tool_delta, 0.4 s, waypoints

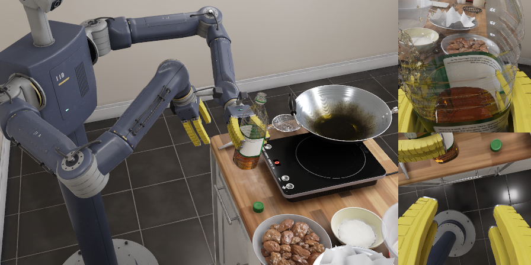R -33 905 1154, 31 94 15, -5 18 -98, 62. L 128 1027 1240, 33 22 -92, -90 -22 -38, 72. Camera 2097, -3 62 79, 100 5 0

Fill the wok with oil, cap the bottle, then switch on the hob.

R546535599481477529499 L450526481484495525491
